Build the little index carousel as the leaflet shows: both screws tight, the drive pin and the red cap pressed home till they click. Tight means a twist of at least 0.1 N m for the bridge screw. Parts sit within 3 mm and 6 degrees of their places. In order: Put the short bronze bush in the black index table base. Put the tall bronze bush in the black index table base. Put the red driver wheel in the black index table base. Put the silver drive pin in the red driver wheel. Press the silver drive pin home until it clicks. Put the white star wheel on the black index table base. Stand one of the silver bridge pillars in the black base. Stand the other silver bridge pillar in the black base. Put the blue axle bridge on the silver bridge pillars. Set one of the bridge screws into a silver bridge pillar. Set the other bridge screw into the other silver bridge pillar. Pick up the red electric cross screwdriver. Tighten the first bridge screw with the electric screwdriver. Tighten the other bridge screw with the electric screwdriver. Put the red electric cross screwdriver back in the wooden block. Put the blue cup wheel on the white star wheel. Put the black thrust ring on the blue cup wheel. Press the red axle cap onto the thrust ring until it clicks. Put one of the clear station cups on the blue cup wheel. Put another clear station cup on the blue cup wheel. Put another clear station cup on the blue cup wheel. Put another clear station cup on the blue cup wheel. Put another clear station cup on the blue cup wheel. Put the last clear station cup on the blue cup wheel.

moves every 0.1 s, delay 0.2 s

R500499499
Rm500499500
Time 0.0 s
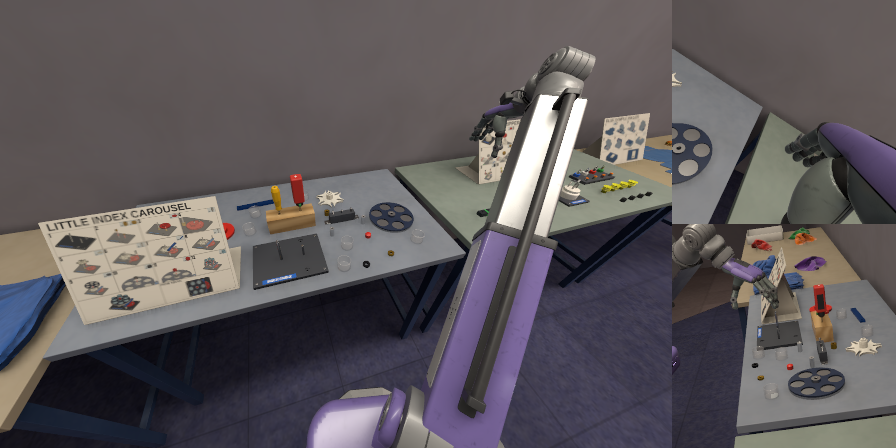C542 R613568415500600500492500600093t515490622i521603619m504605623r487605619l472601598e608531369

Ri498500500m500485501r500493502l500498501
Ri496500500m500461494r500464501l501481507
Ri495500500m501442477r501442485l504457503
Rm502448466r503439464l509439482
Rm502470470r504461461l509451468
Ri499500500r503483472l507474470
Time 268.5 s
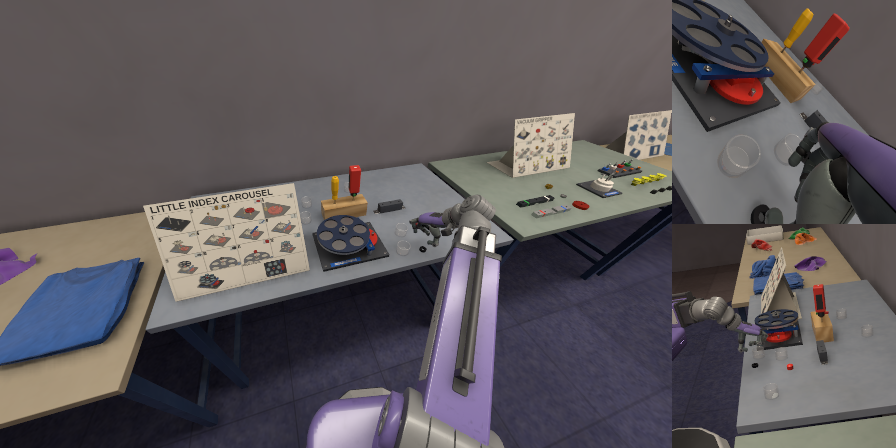C542 R579649387499600501444498583026t516516607i516578605m506537587r491531578l482532570e586603344

R505520499t500502499i500498499
R501512499t501507498i501493497m500499497r500499497l501500498
Rt500501500i500499500m500499500r500500499l500501500
Rt500504499i500497499m500499500
Rt500499500i499502502m500500501
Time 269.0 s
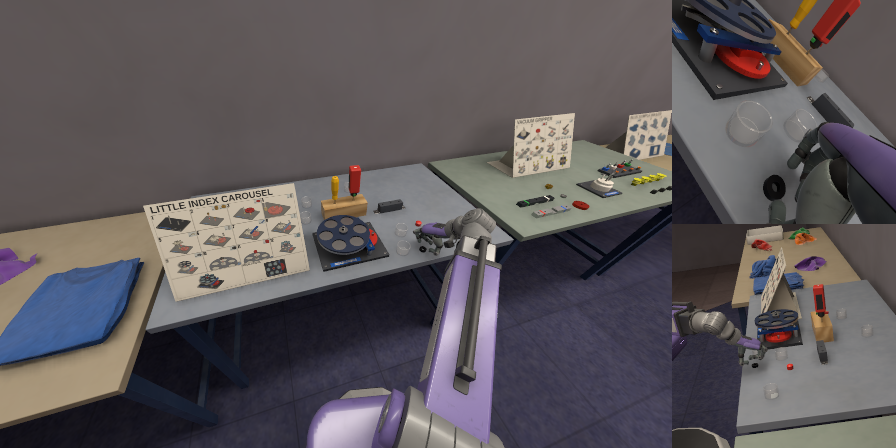C542 R584659387499600501444498583019t516521605i517574604m506537587r491531578l482532570e591612343

Ri500502501
hold
Ri500501500
R500500500
R499500500
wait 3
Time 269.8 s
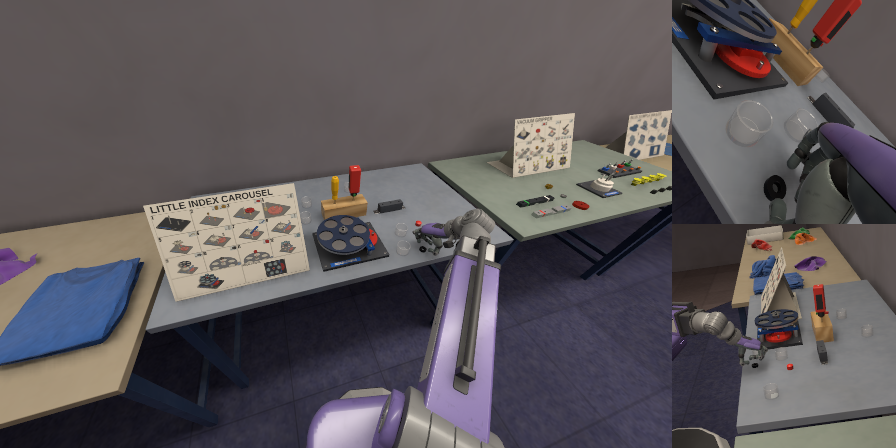C542 R583659387499600501444499583018t517522605i517574605m506536586r491531578l481533570e590612343

R500504500i500499500
R500508501t500501499i500498500
R500511501501500500500t500503499i500497499l501500500
R501510500t501508498i501492497m500499497r500499497l501499498
R501506499t500501500i500499500m500501500r499500500l501500501
Rm500501501r500500501
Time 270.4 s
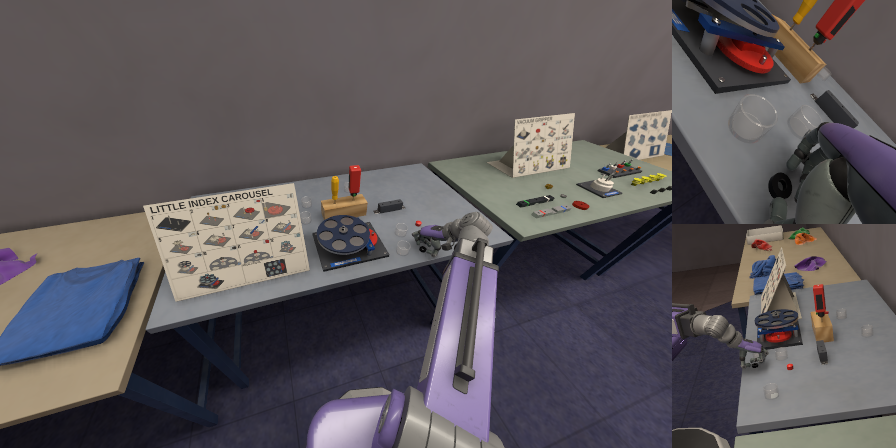C542 R583663387499600502444498583015t517524604i517572605m506536586r491531578l482533570e590615344

Rt500496501r500500501
Ri499503501
Rt500498500
R500501500t500503500i500497501
R500502500t500505500
Ri500496500
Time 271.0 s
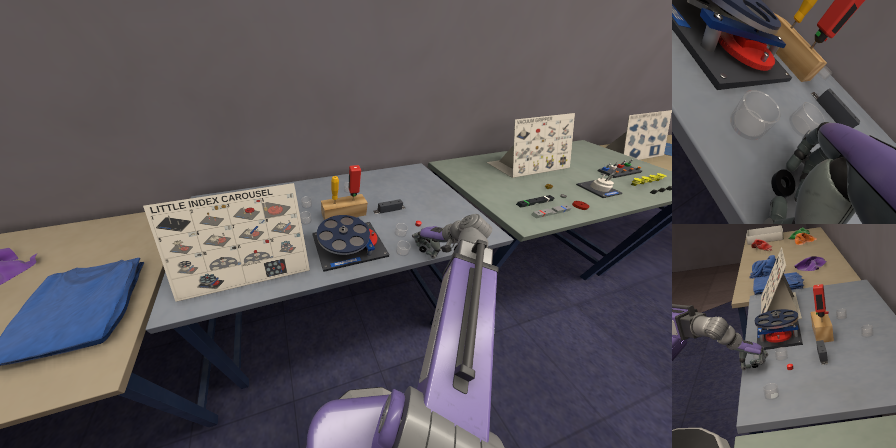C542 R586663391499600502444498583015t517524604i517571605m506536587r491531578l482532570e593615347

R500503499i501496500
Rt500502500i500496500
Ri500496500
R500503500t501499500i500499500
Rt501501499i501497499m500498496r500499496l501500497
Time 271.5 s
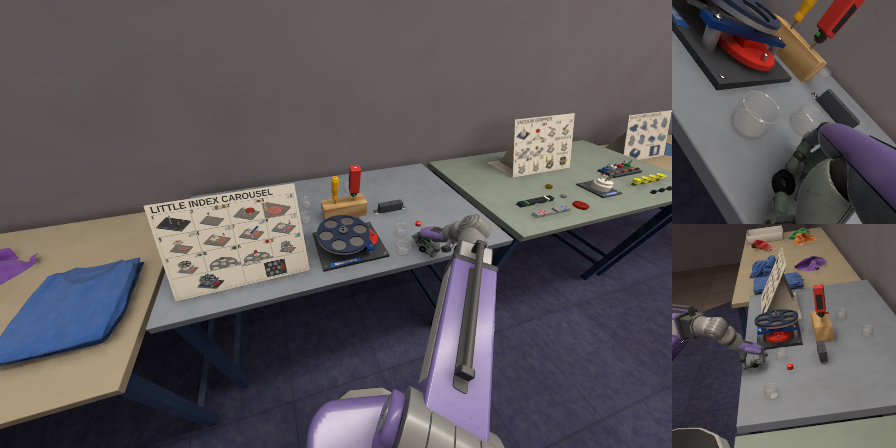C542 R586663392499600502444497583008t517528604i518567605m506536587r491531578l482532570e593616348

Rt501502499l501499496
R501503499t501504499i501497499m500498496r500499496l502499496
Ri500497500m500498496r500499496l502499496
R500503499m500498496r500499496l501499496
Rm500499496r500499496l501499496
